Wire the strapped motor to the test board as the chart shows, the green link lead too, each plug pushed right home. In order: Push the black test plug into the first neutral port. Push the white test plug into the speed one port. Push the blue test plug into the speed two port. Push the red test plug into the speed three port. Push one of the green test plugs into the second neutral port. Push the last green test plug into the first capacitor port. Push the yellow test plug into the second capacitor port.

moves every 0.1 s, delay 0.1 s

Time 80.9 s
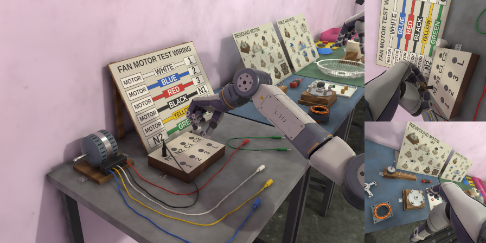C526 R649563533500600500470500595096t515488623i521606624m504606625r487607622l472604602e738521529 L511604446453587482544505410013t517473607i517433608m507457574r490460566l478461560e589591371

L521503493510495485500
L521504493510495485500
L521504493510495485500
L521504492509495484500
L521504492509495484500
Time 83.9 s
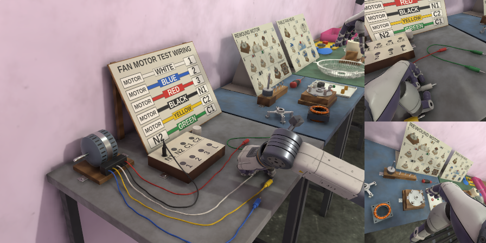C526 R649563533500600500470500595096t515488623i521606624m504606625r487607622l472604602e738521529 L556632441534586537572500431013t517473607i517433608m507457574r490460566l478461560e628612374

hold
hold
Lt501495500i501505500
hold
Lt500496500i500505500
Li500505500
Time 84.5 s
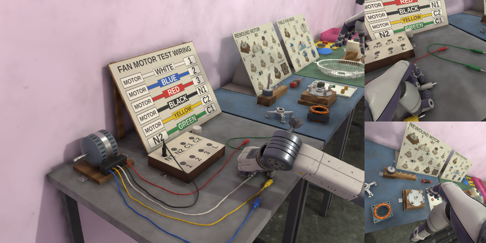C526 R649563533500600500470500595096t515488623i521606624m504606625r487607622l472604602e738521529 L556632441534587537572501431008t518470606i518437608m507457574r490460566l478461560e628612374

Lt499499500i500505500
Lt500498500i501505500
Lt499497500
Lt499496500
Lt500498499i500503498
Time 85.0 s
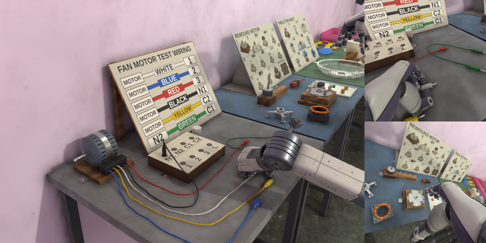C526 R649563533500600500470500595096t515488623i521606624m504606625r487607622l472604602e738521529 L556632441534587537572501431002t518467606i519443608m507457574r490460566l478461560e628612374

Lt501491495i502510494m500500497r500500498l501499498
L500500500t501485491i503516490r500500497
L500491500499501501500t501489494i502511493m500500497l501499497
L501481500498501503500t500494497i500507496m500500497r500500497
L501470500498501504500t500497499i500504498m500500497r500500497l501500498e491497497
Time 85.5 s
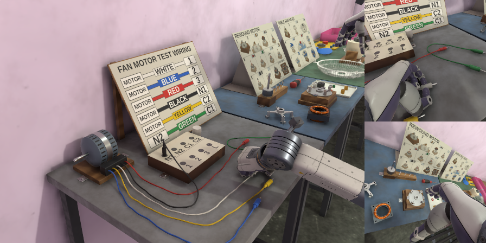C526 R649563533500600500470500595096t515488623i521606624m504606625r487607622l472604602e738521529 L556631441534587536572500431000t518465605i520444607m507457571r490459563l479460558e628612374

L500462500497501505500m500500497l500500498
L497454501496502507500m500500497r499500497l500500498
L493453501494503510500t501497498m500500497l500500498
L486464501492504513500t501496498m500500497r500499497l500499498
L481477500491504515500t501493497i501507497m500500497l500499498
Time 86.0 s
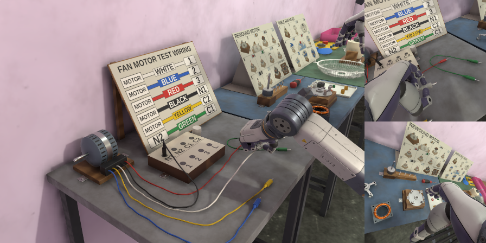C526 R649563533500600500470500595096t515488623i521606624m504606625r487607622l472604602e738521529 L555611441524593529570504429000t518465606i519444608m507457566r490460559l479460554e619608371

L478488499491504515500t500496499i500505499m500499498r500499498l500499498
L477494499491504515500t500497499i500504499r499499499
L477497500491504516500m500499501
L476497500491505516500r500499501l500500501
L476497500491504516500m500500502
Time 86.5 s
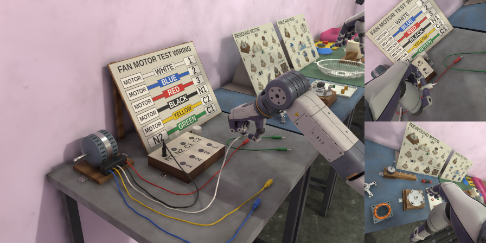C526 R649563533500600500470500595096t515488623i521606624m504606625r487607622l472604602e738521529 L543605440499599512562510422001t518466606i519444608m507456564r490458557l478459552e608602368

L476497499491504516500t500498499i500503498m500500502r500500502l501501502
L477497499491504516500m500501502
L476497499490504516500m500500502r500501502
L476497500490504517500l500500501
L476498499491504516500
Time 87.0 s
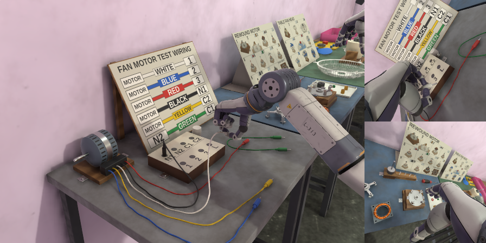C526 R649563533500600500470500595096t515488623i521606624m504606625r487607622l472604602e738521529 L527603439468595494552512415001t518466606i519444608m507456567r490459560l479460554e601597366

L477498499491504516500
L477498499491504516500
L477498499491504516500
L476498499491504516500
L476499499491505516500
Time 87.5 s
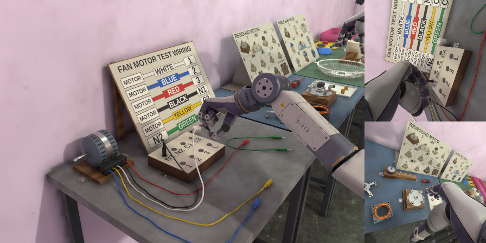C526 R649563533500600500470500595096t515488623i521606624m504606625r487607622l472604602e738521529 L514601438442579483542511410001t518466606i519444608m507456567r490459560l478460555e598594365

L476500499491505516500
L478505498491504516500
L480512497492503515500
L485521498493503513500
L490525498494503510500
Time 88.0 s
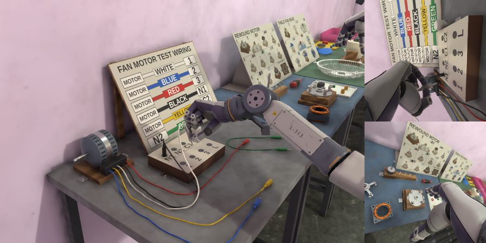C526 R649563533500600500470500595096t515488623i521606624m504606625r487607622l472604602e738521529 L502602437423559477533507406001t518466606i519444608m507456567r490459560l478460555e598594365

L494523498496502507500
L496516499498502505500
L498509500499501503500
hold
hold
